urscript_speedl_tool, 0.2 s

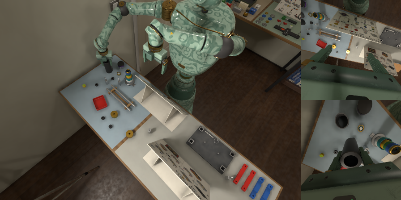R -317 977 861, 0 100 0, 100 0 9, 51. L 35 648 565, 0 100 0, 75 0 -66, 110. Base. Camera 1941, 2 87 49, 100 -2 0

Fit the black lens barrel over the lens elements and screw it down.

speedl(in_tool([-0.060, 0.192, -0.122, -0.02, 0.00, 0.00]), a=5) # right
rq_move(161) # right
speedl(in_tool([0.000, 0.000, 0.000, 0.00, 0.00, 0.00]), a=5) # left
rq_move(0) # left
set_base([0.000, 0.000, 0.00])
